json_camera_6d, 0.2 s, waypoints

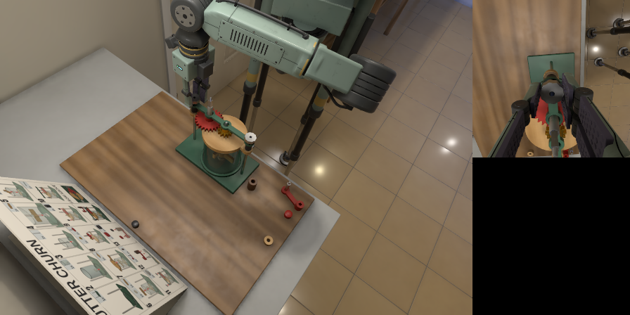R -108 -156 799, -11 54 84, 68 -58 46, 27. Base. Camera 807, 11 -54 -84
{"arm": {"position": [-0.108, -0.156, 0.799], "rotation": [-0.729, -0.615, 0.300, 0.676, -0.579, 0.456], "gripper": 0.027}, "base": [0.000, 0.000, 0.000]}

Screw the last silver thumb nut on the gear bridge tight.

{"arm": {"position": [-0.108, -0.156, 0.799], "rotation": [-0.392, -0.796, 0.461, 0.914, -0.279, 0.294], "gripper": 0.018}, "base": [0.000, 0.000, 0.000]}
